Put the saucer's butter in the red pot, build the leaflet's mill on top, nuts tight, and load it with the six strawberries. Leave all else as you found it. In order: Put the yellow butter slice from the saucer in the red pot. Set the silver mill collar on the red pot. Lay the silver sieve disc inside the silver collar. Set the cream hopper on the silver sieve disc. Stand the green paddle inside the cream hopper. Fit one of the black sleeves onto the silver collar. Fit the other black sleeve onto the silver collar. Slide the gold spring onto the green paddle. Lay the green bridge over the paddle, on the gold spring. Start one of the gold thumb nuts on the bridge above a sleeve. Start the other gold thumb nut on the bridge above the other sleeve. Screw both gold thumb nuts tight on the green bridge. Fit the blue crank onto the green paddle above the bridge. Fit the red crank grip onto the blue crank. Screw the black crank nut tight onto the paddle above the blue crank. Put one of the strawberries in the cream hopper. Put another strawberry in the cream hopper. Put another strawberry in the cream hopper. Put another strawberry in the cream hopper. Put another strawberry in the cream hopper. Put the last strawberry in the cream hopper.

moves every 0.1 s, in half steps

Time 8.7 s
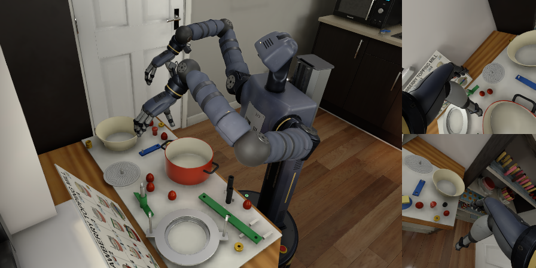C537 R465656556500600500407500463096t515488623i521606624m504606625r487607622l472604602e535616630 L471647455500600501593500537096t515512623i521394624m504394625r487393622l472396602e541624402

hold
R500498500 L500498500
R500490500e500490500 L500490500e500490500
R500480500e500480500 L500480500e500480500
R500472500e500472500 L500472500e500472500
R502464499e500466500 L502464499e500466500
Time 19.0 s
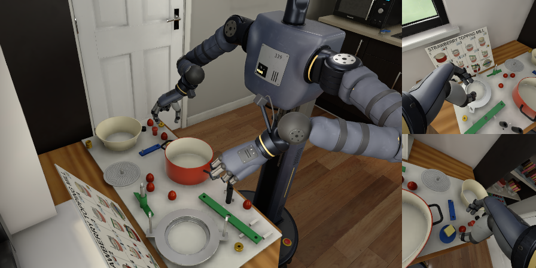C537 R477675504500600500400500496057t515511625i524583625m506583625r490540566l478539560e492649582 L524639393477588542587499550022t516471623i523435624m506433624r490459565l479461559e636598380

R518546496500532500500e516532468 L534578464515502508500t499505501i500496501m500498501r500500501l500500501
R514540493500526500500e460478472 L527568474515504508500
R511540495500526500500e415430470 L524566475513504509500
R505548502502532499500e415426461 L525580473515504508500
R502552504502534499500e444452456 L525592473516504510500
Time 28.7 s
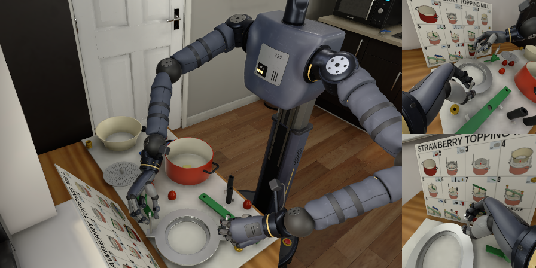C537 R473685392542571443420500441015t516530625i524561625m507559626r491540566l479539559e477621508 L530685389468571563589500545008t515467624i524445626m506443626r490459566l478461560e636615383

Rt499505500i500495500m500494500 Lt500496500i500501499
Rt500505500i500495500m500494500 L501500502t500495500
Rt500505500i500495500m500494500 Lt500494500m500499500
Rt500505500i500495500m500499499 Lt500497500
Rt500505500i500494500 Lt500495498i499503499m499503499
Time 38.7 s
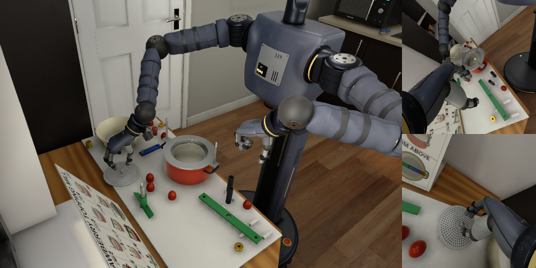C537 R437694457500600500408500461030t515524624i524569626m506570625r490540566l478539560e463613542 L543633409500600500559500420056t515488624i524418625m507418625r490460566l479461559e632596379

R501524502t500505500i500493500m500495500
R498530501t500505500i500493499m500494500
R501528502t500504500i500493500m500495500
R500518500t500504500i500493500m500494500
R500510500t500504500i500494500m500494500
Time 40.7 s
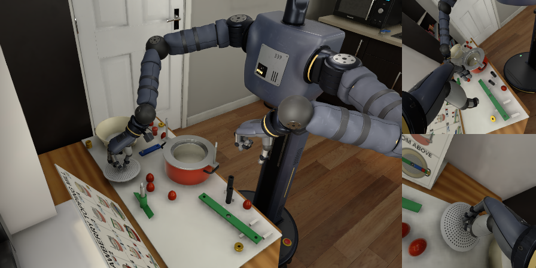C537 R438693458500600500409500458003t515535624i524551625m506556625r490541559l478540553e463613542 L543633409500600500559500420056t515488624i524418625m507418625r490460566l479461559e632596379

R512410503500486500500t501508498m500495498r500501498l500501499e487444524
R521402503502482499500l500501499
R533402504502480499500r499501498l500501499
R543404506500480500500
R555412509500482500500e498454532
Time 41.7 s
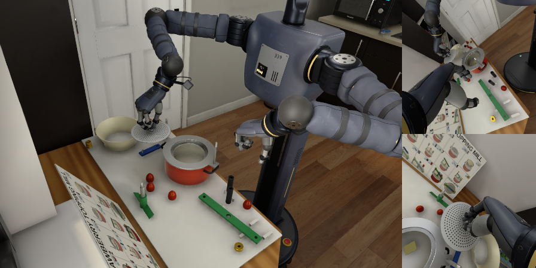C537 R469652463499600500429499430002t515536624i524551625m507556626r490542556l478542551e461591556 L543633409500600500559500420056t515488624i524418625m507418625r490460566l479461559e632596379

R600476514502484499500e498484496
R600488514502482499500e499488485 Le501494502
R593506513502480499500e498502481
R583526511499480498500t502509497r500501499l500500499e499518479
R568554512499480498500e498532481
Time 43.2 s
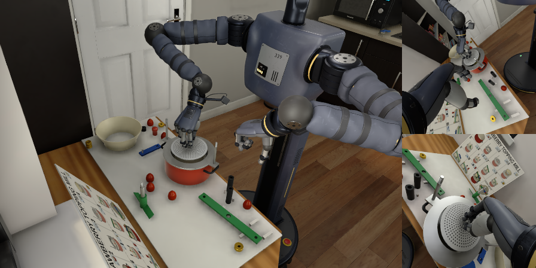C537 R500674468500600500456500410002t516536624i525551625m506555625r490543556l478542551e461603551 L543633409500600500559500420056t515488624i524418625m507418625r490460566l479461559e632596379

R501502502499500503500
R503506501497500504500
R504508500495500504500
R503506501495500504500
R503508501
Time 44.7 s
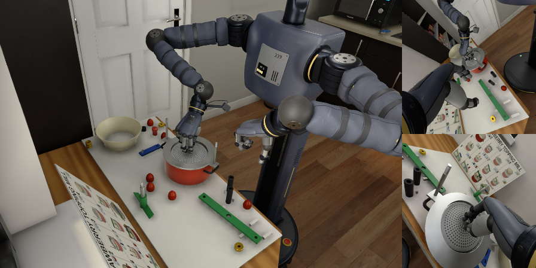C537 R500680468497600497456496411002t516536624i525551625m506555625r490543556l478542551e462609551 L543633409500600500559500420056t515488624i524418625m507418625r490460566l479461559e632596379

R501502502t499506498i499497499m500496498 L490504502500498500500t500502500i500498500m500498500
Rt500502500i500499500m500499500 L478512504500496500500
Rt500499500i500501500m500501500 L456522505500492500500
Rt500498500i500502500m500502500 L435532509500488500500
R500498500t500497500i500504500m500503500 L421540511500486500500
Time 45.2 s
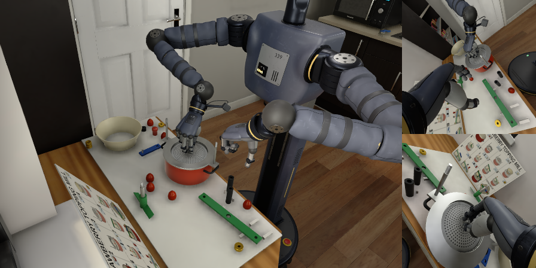C537 R501680468497600497455496411006t516534624i525553626m506557626r490543556l478542551e462609551 L532639411500600501565500424059t515490624i524416625m507416625r490460566l479461559e624598377

R500494500t500496500i500505500m500504500 L413542513498484501500
R500484500t500488500i500517500m500513500r500498504l500498504 L409544514498482501500
R498474501t500491500r500499504l500499503 L409544514498482501500e423516501
R494466501500496500500i499511500m500508500r500498507l501498506 L411544514499482503500e423514506
R484464499500492500500r500500504l501500503e494462516 L409544513499482503500e423514510
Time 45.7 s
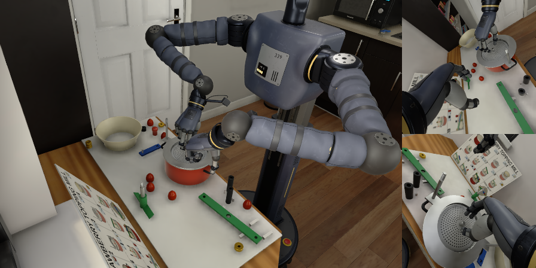C537 R500674468497600497457496410031t515524624i524569626m506570626r490541561l478540555e462606552 L508651414501600500576500436059t515490624i524416625m507416625r490460566l479461559e602603377

R460472499498486501500r500500504l500500503e497456535 L409544513501482502500e421518516
R431482500498482501500r500500502l500500502 L409544514500484500500
R409492499498482501500r500500502 L409544514498484501500
R397496498496482502500 L409544514499482503500
R393498498496480500500r500500501l501500501 L409546513499482503500
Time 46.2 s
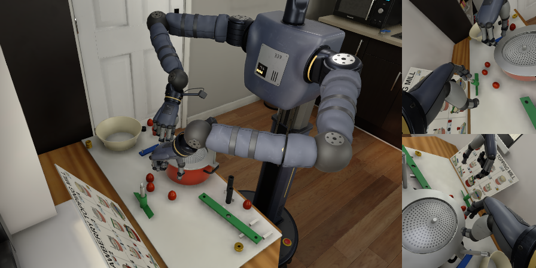C537 R478671467496600494473494404031t515523624i524570626m506570626r490541565l478540558e462596564 L483663418501600501586500448059t515490624i524416625m507416625r490460566l479461559e581608383

R395498499496480500500r500499501 L412544511498482501500
R401496505496482500500e503452507 L422538508498484501500
R408496511494484501500r500499501l500499501e503456501 L433532508499488503500
R421494520492486502500e504464505 L454524506501490502500
R439496529492490502500e506484517 L475512503
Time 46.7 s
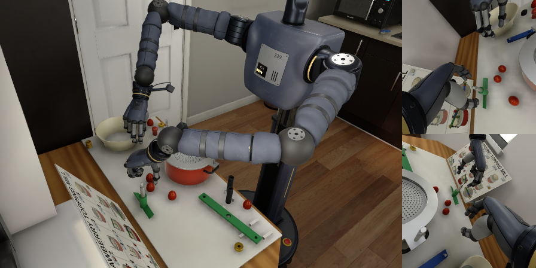C537 R453670470497599488487488402031t515523624i524570626m506570626r490540566l478539559e463584567 L465672420501600501591500459059t515490624i524416625m507416625r490460566l479461559e564613393

R447496532492492502500e509522542 L486506502498496501500
R450498544492490502500e516560566 L489504501
R449500571487490502500 Le495496503
R453496591483490501500
R462494602480494501500
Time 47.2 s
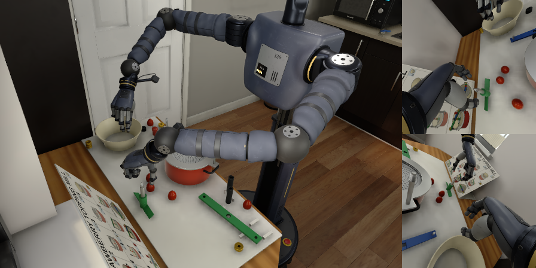C537 R439669487498597476495476403031t515524624i524570626m506570626r490540566l478539560e469597585 L463673420500600500592500460059t515490624i524416625m507416625r490460566l479461559e561613395

R473498606480496501500 L503500501
R477500606479496501500
R480502594481496502500
R484504565486498502500
R490504540489498501500
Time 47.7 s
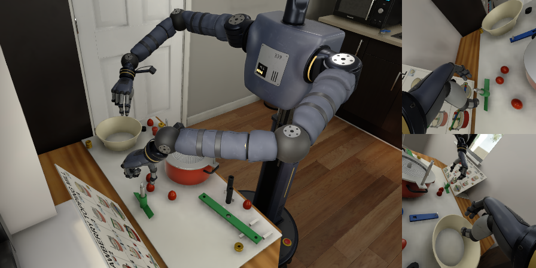C537 R434669510497592461497461408031t515524624i524570626m506570626r490540566l478539560e481602603 L463673420500600500592500460059t515490624i524416625m507416625r490460566l479461559e561613395

R492504530493500499500
R492504530493500499500
R495506531491500500500
R493506532492500502500
R495510531494500501500
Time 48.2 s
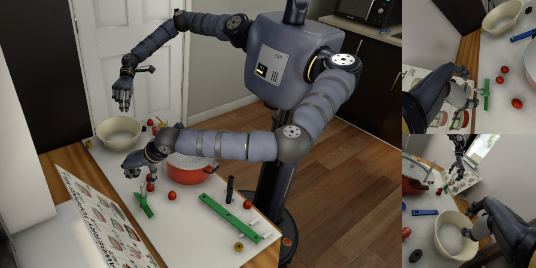C537 R431670518497589454497454411031t515524624i524570626m506570626r490540566l478539560e484604606 L463673420500600500592500460059t515490624i524416625m507416625r490460566l479461559e562613395

R494512529493500499500
R495512527491502500500e520538510
R494512525491502500500e522540509
R494514529491502500500e519532507
R495512527492502502500e516526506
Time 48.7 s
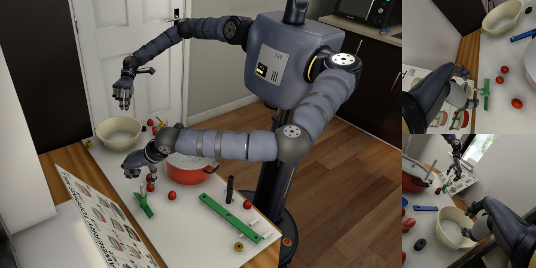C537 R430673526497585447496447415031t515523624i524570626m506570626r490540566l478539560e489612608 L463673420500600500592500460059t515490624i524416625m507416625r490460566l479461559e562613395

R495512527492502502500e515528504
R492528530487504500500e519548498
R491548537479506501500e528576489
R495552531479508501500e530580484
R499542516485508501500e521558483
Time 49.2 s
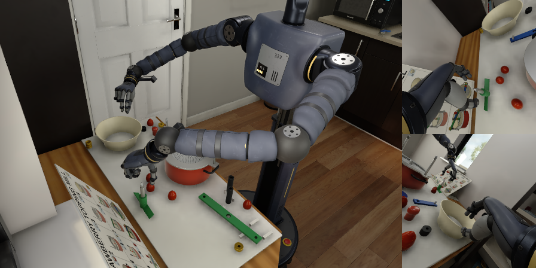C537 R428683533493576435492434425031t515523624i524570626m506570626r490540566l478539560e496627607 L463673420500600500592500460059t515490624i524416625m507416625r490460566l479461559e562613395

R502522504e511530490
R502508499
R499500498500500500500
hold
hold
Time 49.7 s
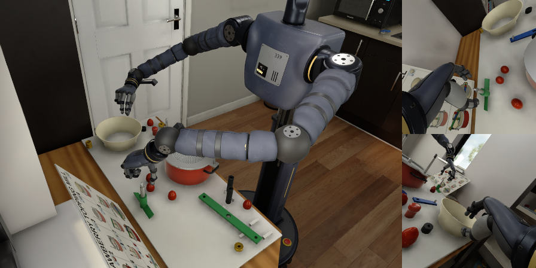C537 R428685533492574434491433426031t515523624i524570626m506570626r490540566l478539560e497632605 L463673420500600500592500460059t515490624i524416625m507416625r490460566l479461559e562613395

R501506497t500501500i500497500m500498500
R500514491t500505500i500494500m500494500
R499528485i500494500e504536476
R498538481i500494500m501494500e504546467
R497534484t499504500i500494500m501494500e504538471
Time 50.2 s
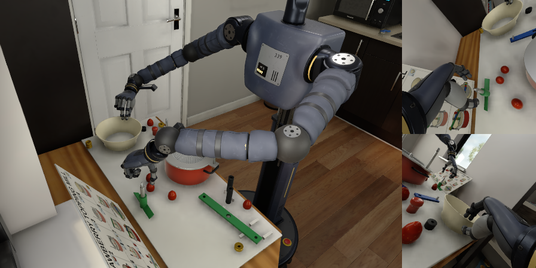C537 R428692530492574434491433426019t516528624i524562626m506563626r490540566l478539560e498638601 L463673420500600500592500460059t515490624i524416625m507416625r490460566l479461559e562613395

R498520490t499504500i500494500m500494500e502524481
R500508496t500504500i500494499m500494499
Rt500504500i500493499m500494499
Rt500504500i500494500m500494500
R500500500t500504500
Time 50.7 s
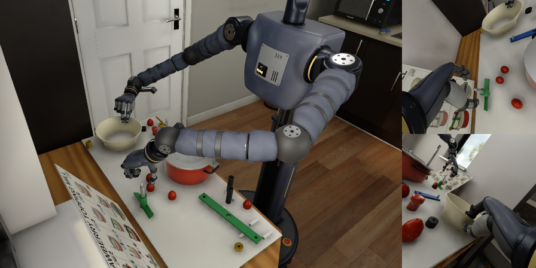C537 R428693529492574434492433426005t515534624i524554626m507554626r490540566l478539560e498641598 L463673420500600500592500460059t515490624i524416625m507416625r490460566l479461559e562613395

Rt500505500i499501500m499500500
Rt500505500m500501499
Rt500501500i500500499m500499499
Rt501512495i498490497m500491496r500500499l501500499
Rt503526488i497483494m499484492r500500497l501500497
Rt505535481i495479491m498480489
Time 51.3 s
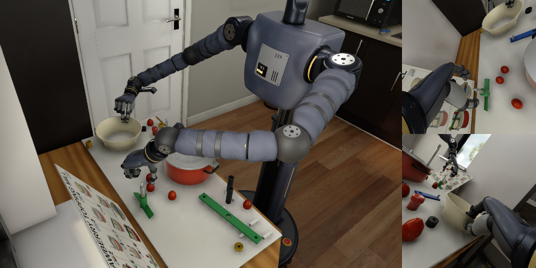C537 R427693529492574434491433426000t515539624i524552625m505552625r490540565l479539558e498641598 L463673420500600500592500460059t515490624i524416625m507416625r490460566l479461559e562613395

Rt505535481i495482491r500500497l501500497
R500498500m502483490r500500497l501501497
R500488500i495482491e504502503
R502470499r500500497l500500498e511504508
R505446497500496500500r500501497l500500498e516498515
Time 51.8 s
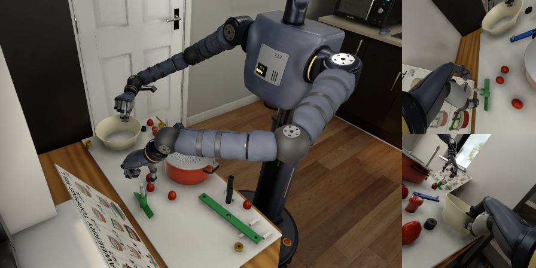C537 R427691529492575434491433426000t515539624i524551625m506552625r490540561l479540554e499641599 L463673420500600500592500460059t515490624i524416625m507416625r490460566l479461559e562613395

R511422495498494501500e518496518
R519404489497494499500e522494523
R530398484497494499500r500501498l500501499
R542400476498492501500
R552408469498492501500
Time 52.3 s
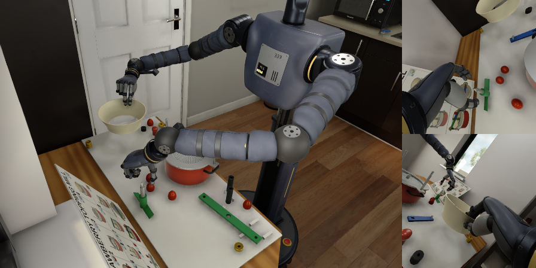C537 R434666525496574433496433426000t515539624i524551625m506552625r490541557l479541552e504637607 L463673420500600500592500460059t515490624i524416625m507416625r490460566l479461559e561613395

R562416462496492500500r499501499l500501499e518466533
R569422458496492500500
R574430456497494499500
R578436454497494499500i494481490r500501499
R581442451497492499500e510480517
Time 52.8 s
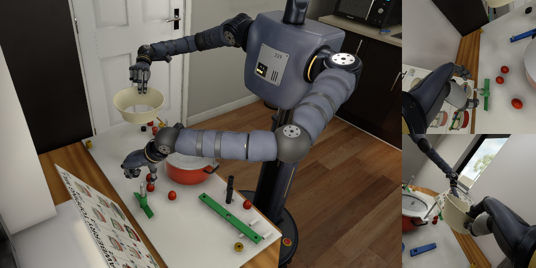C537 R453646514500573432500432427000t515539624i524551625m506552625r490542556l478541551e509629615 L463673420500600500592500460059t515490624i524416625m507416625r490460566l479461559e561613395

R582446450496492500500e505476515
R584452449496492500500
R586460448497490499500
R588478447497488499500e489486501
R588498447496488500500e486488498
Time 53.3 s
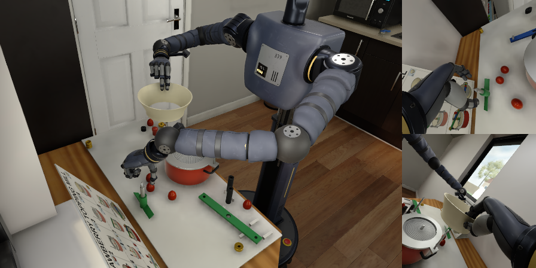C537 R477635500507572431507431428000t515539624i525551625m506552625r490543556l478542551e508623618 L463673420500600500592500460059t515490624i524416625m507416625r490460566l479461559e561613395

R580522453496488500500
R565546460497490499500
R548574470497490499500
R534594479496490500500
R523598487497490499500e529574473
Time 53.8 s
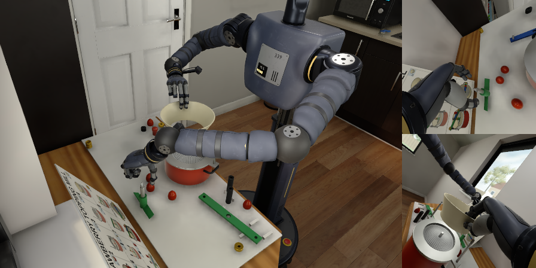C537 R493650490514570430513429431000t515539624i525551625m506552625r490543556l478542551e508632613 L463673420500600500592500460059t515490624i524416625m507416625r490460566l479461559e562613395

R514590491498492501500e526560475
R505568497
R502542499500498500500
R501518502
hold
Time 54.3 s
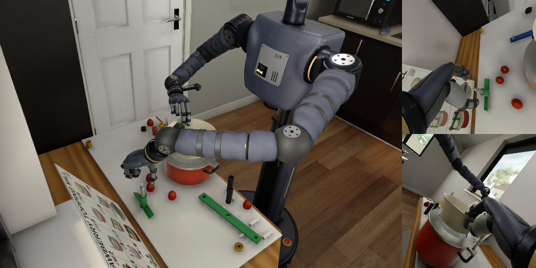C537 R495666489516570430516428432000t515539624i525551625m506552625r490543556l478542551e513642609 L463673420500600500592500460059t515490624i524416625m507416625r490460566l479461559e562613395

Rt506534481i493480490
R500500500
hold
hold
hold
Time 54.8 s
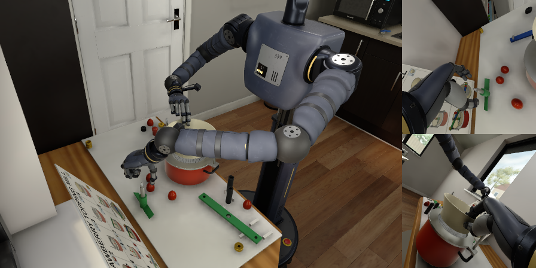C537 R495666489516570430516428432000t515539623i524551625m506552625r490543556l478542551e513642609 L463673420500600500592500460059t515490624i524416625m507416625r490460566l479461559e562613395

R499502498499500498500
R496506497501500497500
R496510497
R496510497501500497500
R499508498
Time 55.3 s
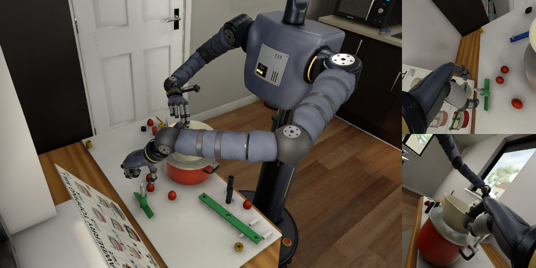C537 R494668488518570431515429431000t515539623i524551625m506552625r490543556l478542551e513643608 L463673420500600500592500460059t515490624i524416625m507416625r490460566l479461559e562613395

R500508500
R501510502
R501512502
R500512500
R500510500i494480489
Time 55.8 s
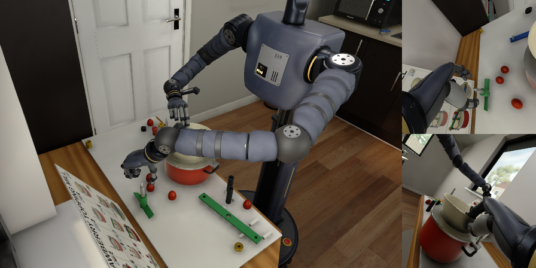C537 R494671488518570431515429431000t515539623i524551625m506552625r490543556l478542551e514645607 L463673420500600500592500460059t515490624i524416625m507416625r490460566l479461559e561613395

R500508500
R500508500
R500506500
hold
hold
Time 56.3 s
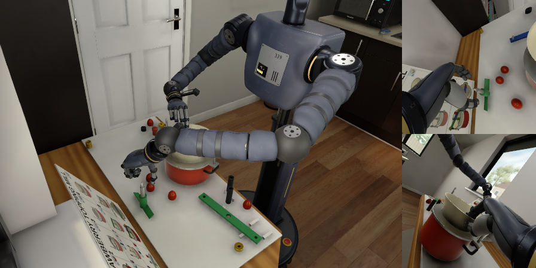C537 R494672488518570431515429432000t514539623i523551625m506552625r490543556l478542551e515645606 L463673420500600500592500460059t515490624i524416625m507416625r490460566l479461559e561613395

R501504497t505526488i496484492m499486492 L499512498t500496500i500504500m500504500
R501506497t502509497i499494498m500495498 L499526498t500495500i500505500m500505500
Rt500499500i499501500m499501500 L499546498t500495500
R500504500t499498500i499502500m498502500 L497564499t500496500i500505500m500505500
R500502500t499497500i499503500m499503500 L498576501t500496500i500505500m500505500
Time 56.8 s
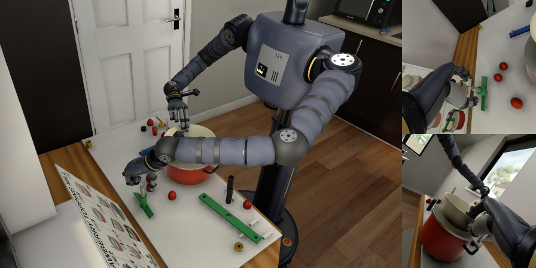C537 R494672488518570431515429432001t515538624i523553626m506555626r490543556l478542551e515646606 L463682420500600500592500460049t515485624i524421625m506421625r490460566l479461559e561618397

R499496503t500496500i500503500m500503500 L500572500t500496500i500505500
R499488507t500488500i500514500m500513499r500500503l500499501 L500552500501500502500t500496500i500505500m500504500
R499478512t500481501i500521500m500520500r500499504l501498505e491478513 L501532502t500496500i500505500m500504500
R499466516t500477501i500524500m500523500r500498507l500499504e487468519 L500514500t500496500i500505500m500504500
R495460518503498501500t500485501r500499504l500499503e488466521 Lt500496500i500506500m500504500
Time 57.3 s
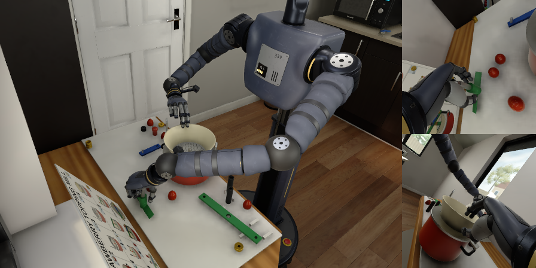C537 R494668491518570431515429432040t514519624i523574626m506574626r490541560l478540555e514641609 L463695420500600500592500460036t516479625i524429626m506428625r490460566l479461559e560625401

R493460517508496503500r500501503l500500502e476458518 Lt499496500i500506500m500504500
R487460515513492505500r500500502e459446515 Lt499495500i500506500m500504500
R473458522520490508500r500500502l501500502e442424514 Lt500495500i500506500m500504500
R458456533526486512500 Lt500495500i500506500m500504500
R451454541527484514500r500500502l500500502 Lt500495500i499506500m500504501
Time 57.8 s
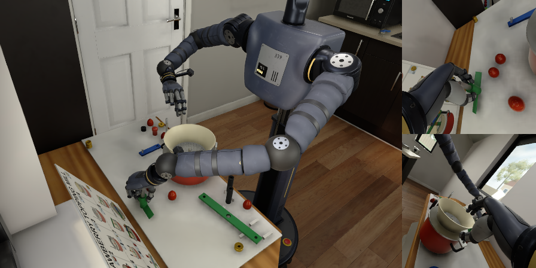C537 R488657497518581444525441423055t514512625i523581626m506582626r490541564l479540557e502624613 L463695420500600500592500460023t515474625i524438626m506434625r490460566l479461559e560625401

R448454545527484514500l500500502 Lt500500499i499501500m500504501
R449456546528484513500r500499501e460410499 Lt500500499i499500499m500505500
R448458545529484515500r500499501e466426494 L502500499m500506499
R450458544528484513500e472452489 L502490499t501494499i500505499m500502499
R450460544527486514500e481480487 L500478500t501487497i499507498m500503498r500499498l500499498e499482489
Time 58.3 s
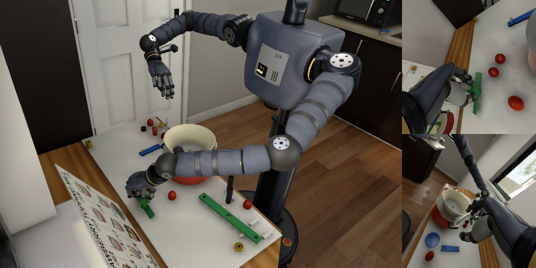C537 R473646510513594469543467416055t514512625i523581626m506582626r490540566l478539559e492604613 L463694420500600500592500460021t515475624i524439625m507439626r490460566l479461559e560625401

R451460546527486514500e480510481 L501456502500496500500t501488498i499506499m500502499r500500497l501500497
R451460546528484513500 L504434503500494500500t501488497i499506498m500504498l501499497
R453462545528486513500 L509418509500492500500t501487497i499507498m499505498r500500497l501499497
R456464539526486512500 L512408516500490500500t502486496i499509497m499506497r500500497
R469474528520490510500 L522406527500488500500t502484496i498510497m499507497l500500498
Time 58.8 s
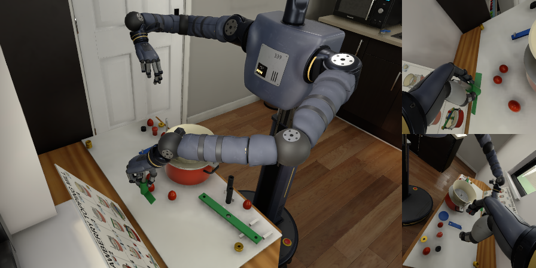C537 R459635523503600494557493418055t514512625i523582626m506582626r490540566l478540559e485609605 L465676422500600500594500465019t514473624i524439626m506438625r490460561l479460555e563614394

R482484518512494507500 L529410537500488500500t502483496r500500497l500500498
R493494508506496504500 L538422548502488499500t502482495i498511497m500508497l500500498e517452479
R499498503 L545432558502488499500r500499497l500499498e514454482
L553446565499488498500i498511496l500499498
L558460570499488498500
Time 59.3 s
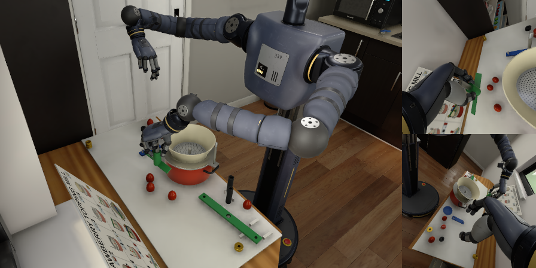C537 R457633526500600500559500420055t514512625i523582626m506582626r490540566l478540559e483610603 L475656436500600500597500476018t514472624i524440626m506439625r491459558l479459552e568602388

L559470576502488499500m500507497r499499499l500499499
L560480580502490499500
L562490579502490499500
L561498577500490500500r500499499e480502514
L554512572500492500500e476510518
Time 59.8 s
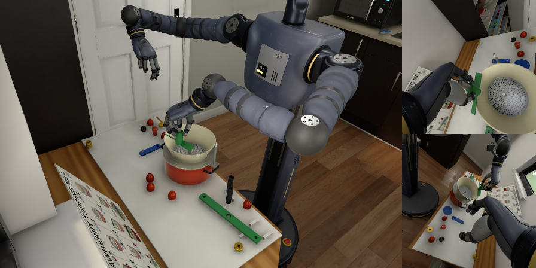C537 R457633526500600500559500420055t514512625i523582626m506582626r490540566l478540559e483610603 L492652457499600500599501486018t514472624i524440626m506439625r490458556l478458551e566601389

L544528561502492499500e476522520
L534546544501492497500e479532521
L522556527499492498500e487538515
L511548515500494500500e494534512
L504532505e499522507
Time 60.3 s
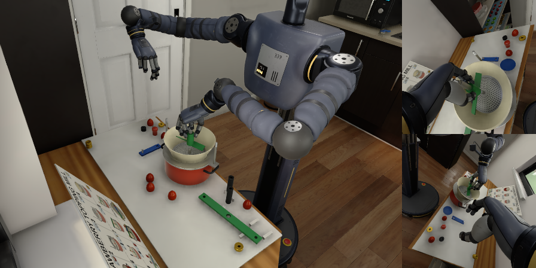C537 R457633526500600500559500420055t514512625i523582626m506582626r490540566l478540559e483610603 L500663468500600500600500493018t514472624i524440626m506439625r490458556l478458551e562609394

L503516501e501510502
Le502504499
L500500500
hold
hold
hold
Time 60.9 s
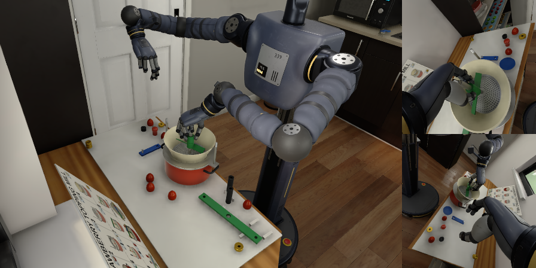C537 R457633526500600500559500420055t514512625i523582626m506582626r490540566l478540559e483610603 L500665468500600500600500494018t514472624i524440626m506439625r490458556l478458551e562611394

L502498499500498500500
hold
hold
L500502500503500501500
L500506500508500503500
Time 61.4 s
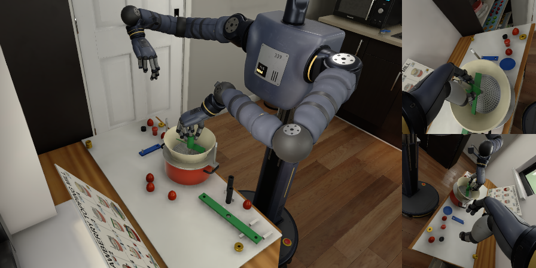C537 R457633526500600500559500420055t514512625i523582626m506582626r490540566l478540559e483610603 L500665468499600501600501494018t514472624i524440626m506439625r490458556l478458551e562611394

L501506497508498503500
L501506497508498503500
L499508498
L500508500
L500510500
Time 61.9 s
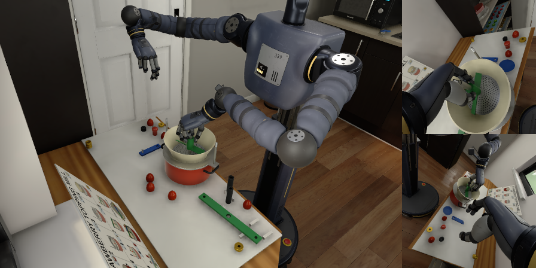C537 R457633526500600500559500420055t514512625i523582626m506582626r490540566l478540559e483610603 L500668467498600506600502495018t514472624i524440626m506439625r490458556l478458551e565614392

L500512500i498512496m500506498r500499500
L500516500
L503518501
L503520501
L500518500
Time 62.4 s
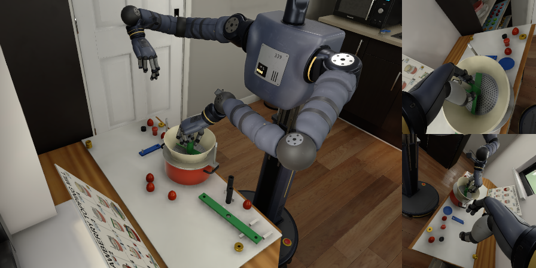C537 R457633526500600500559500420055t514512625i523582626m506582626r490540566l478540559e483610603 L500672467498600506600502496018t514472624i525440626m507438626r490457556l478458551e566617393

L500512500
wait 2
L500502500t502491498i498506498m500503499
Lt500501500i500501500m500501500
Lt500501500i500498500m500498500
Lt500502500i500497500m500497500
L500498500t500503500i500496500m500495500
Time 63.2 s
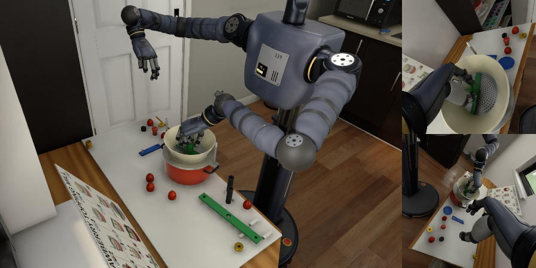C537 R457633526500600500559500420055t514512625i523582626m506582626r490540566l478540559e483610603 L500673468498600506600502496023t514475624i524438626m507436626r490457556l478458551e566618393

L500494500t500507500i500489500m500491500r500501502l500501501
L500484500t501509500i500486500m500488500r500500504l500500503e495484498
L500470500t501505500i499489500m500491500r500501504l500501504
L500448500r500503504
L502428499r500503504l501502505
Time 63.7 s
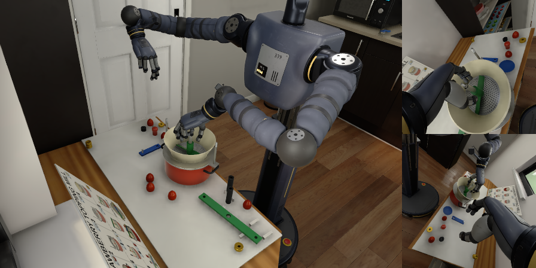C537 R457633526500600500559500420055t514512625i523582626m506582626r490540566l478540559e483610603 L500665468498600506600503496044t515482624i524424626m507424626r490459561l478459555e565614392

L502420499i500500499r500501505l501502503
L501426497l501501503e494448492
L506442493500506500500r500500502l500500502
L516462483500510500500r500500501
L534482464497516499500
